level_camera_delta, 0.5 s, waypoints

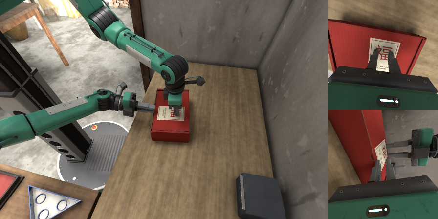R -69 541 440, 97 21 -8, 21 -98 -2, 13. L 35 537 429, 7 100 0, -9 1 -100, 25. Base. Camera 633, -3 78 63, 100 3 0

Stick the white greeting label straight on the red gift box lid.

R501510504500500500501 L462520504500500500500 B500500500
